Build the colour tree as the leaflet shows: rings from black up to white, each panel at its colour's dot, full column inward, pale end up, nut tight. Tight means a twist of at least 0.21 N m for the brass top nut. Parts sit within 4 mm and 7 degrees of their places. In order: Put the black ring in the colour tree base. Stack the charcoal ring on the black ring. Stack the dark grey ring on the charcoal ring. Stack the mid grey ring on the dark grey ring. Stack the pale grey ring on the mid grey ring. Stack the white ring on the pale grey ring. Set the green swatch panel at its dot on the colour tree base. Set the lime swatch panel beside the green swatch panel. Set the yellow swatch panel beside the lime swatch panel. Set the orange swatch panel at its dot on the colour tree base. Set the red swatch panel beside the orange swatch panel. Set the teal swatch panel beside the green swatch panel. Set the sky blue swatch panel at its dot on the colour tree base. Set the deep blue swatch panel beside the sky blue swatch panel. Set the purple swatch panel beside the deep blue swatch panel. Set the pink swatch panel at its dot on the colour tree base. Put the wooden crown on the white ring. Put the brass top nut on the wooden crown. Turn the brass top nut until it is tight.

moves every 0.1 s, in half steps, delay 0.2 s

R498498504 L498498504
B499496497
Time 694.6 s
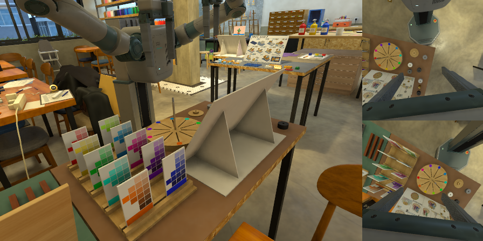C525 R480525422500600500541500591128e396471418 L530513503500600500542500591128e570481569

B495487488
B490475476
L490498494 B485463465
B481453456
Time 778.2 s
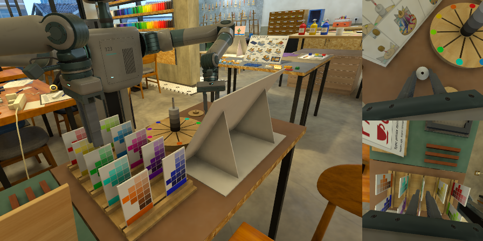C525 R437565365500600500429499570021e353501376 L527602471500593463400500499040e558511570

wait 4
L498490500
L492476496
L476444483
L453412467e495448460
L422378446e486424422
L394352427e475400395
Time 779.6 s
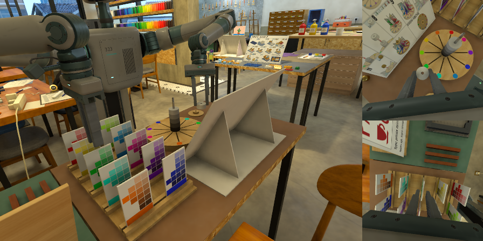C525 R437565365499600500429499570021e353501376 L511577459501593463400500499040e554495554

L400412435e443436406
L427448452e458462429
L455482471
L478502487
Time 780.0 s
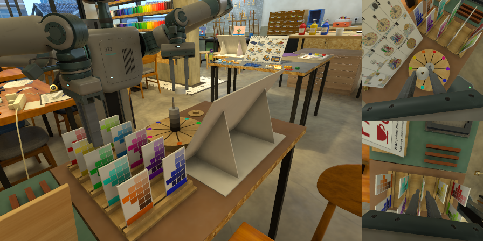C525 R437565365500600500429499570021e353501376 L491556445501593464400500499040e543478534

L492518496
L496528502
L498526502
L500518502
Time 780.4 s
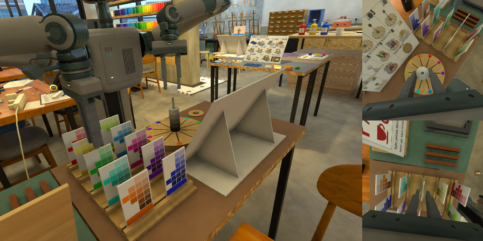C525 R437565365500600500429499570021e353501376 L485554440500593463400500499040e540476528

hold
L500502504
hold
hold
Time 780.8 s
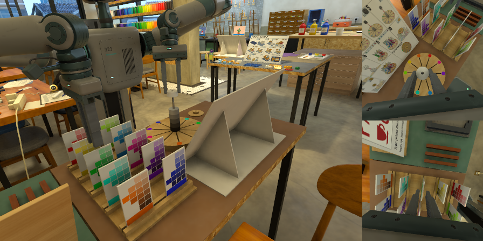C525 R437565365500600500429499570021e353501376 L485558440500593463400500499040e541478527

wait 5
L500498504
hold
hold
hold
L500502502
L500506502
L500510502
L500510502
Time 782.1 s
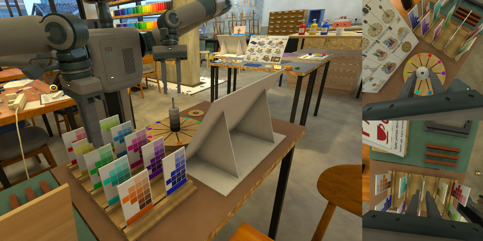C525 R437565365500600500429499570021e353501376 L485558441500593463400500499040e541479527

L500510504
L500510504
L500512504
L500512502
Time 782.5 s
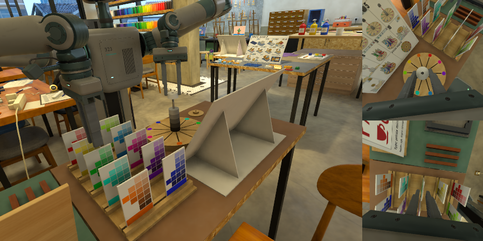C525 R437565365500600500429499570021e353501376 L485560440500593463400500499040e541480527

L500512502
L500512502
L500512504
L500512504
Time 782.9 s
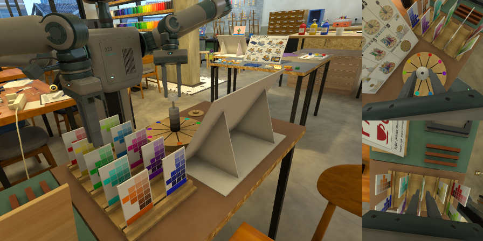C525 R437565365500600500429499570021e353501376 L485562440500593463400500499040e542481526

L498512504
hold
L500504502
L500500502
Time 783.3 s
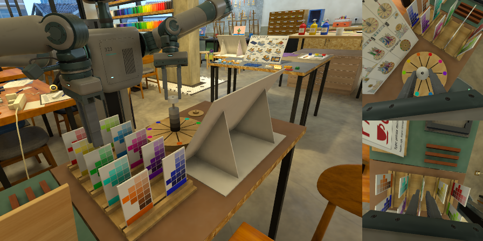C525 R437565365500600500429499570021e353501376 L485565441500593463400500499040e542482526

hold
hold
L500512504e500506496
L500526504e502512492
L500534502
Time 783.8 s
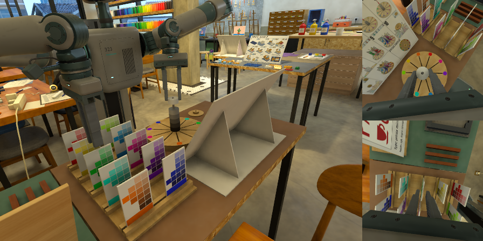C525 R437565365500600500429499570021e353501376 L485566440500593463400500499040e542483525

L500532502
L500520502
L498510504500500500515
hold
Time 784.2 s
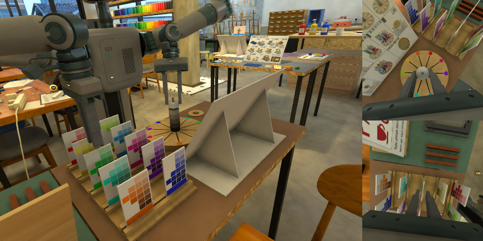C525 R437565365500600500429499570021e353500376 L485570440500593463400500499040e542485524

hold
hold
hold
hold
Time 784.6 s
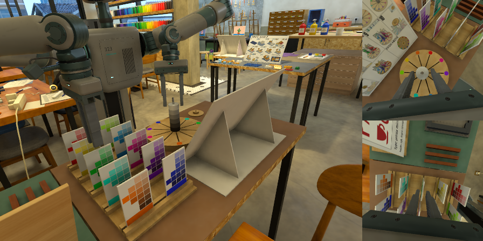C525 R437565365500600500429499570021e353500376 L485572441500593463400500499055e543486524

R500508504 L500488502
R498518504 L500474502
R498532504 L504450506
R498540504 L510434514
R500542504 L525436531504500500500
R500536504 L543450553508500500497e514476564
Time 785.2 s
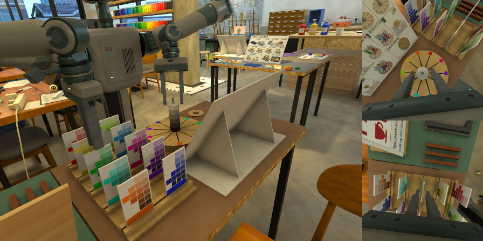C525 R437568365499600500429499570021e353502376 L485568441500593463400500499055e542484525

R500528504 L566472580514500500497e524490583
R500516504 L587488604518500500500e533502605
R500508504 L601496619522500501500e535512619
R500502502500500500479 L608498629522500501500e534520629
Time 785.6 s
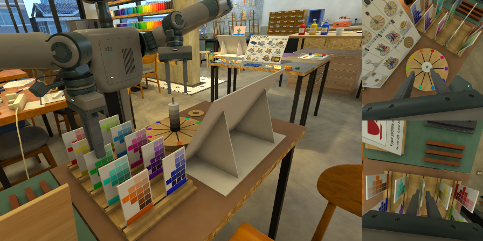C525 R437575365500600500429499570021e353505375 L491560447501594466400500499052e544480535

L610498631524500501500e528522627
L610500633524500499500e521526625
L610500633524500499500e513526620
L610500633524500499500e507528614
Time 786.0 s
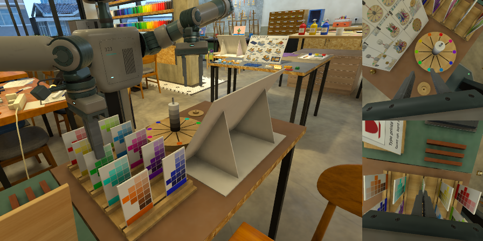C525 R437576365500600500429499570003e353505375 L509559467500597477400500499052e550482556

L606500627524500499500e503526604
L597500617522500499500e498524588
L579500598518500500500
L562500576516500500500
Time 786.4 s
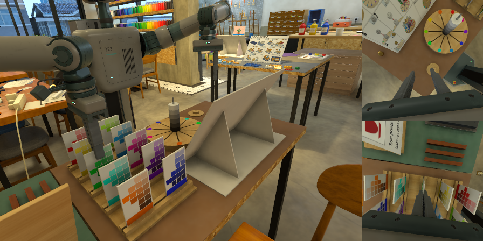C525 R437576365500600500429499570003e353505375 L527559488500599490400500499052e552486576

L541502551
R498498502 L525502529
L510500514504500498500
hold
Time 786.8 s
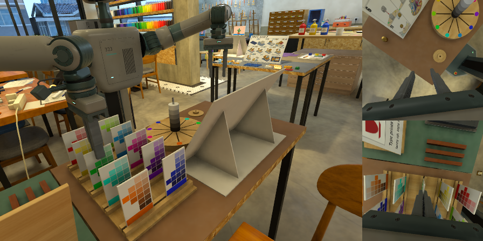C525 R437576365500600500429500570003e353505375 L538560502499600499400499499052e551490587

L500498504
hold
hold
R498490502
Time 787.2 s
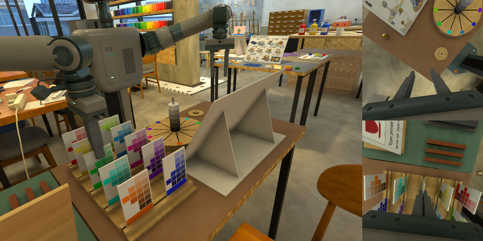C525 R437576365500600500429500570003e353505375 L540560503500600500400500499052e551490588

R498476502
R498444502
R500408504
R504372508500494500500e512444510
R510350516500486500500
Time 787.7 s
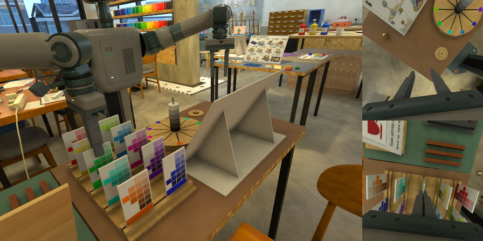C525 R437573365500600500429499570003e353504375 L540560503500600500400500499052e551490588

R525340535500466500500
R542344561500442500500
R565366590498414500500
R581396614498392502500
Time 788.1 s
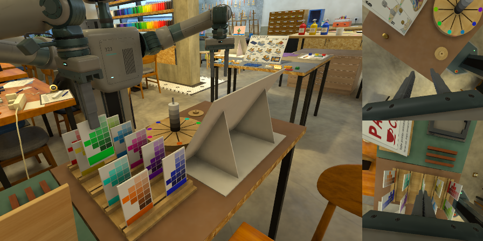C525 R439551367500600501424500565003e355495377 L540560503500600500400500499052e551490588

R592434630500378502500e608456515
R596464635500370500500e614470515
R598486637502366500500e617482517
R598496637502366500500 L498498500
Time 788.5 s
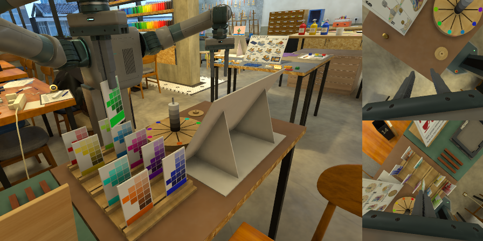C525 R451532383499600499401499515003e369485379 L540560503500600500400500499052e551490587

R600498639502366500500
R602498639502366498500
R602498641502366498500e637500544
R602500641502366498500e634484558
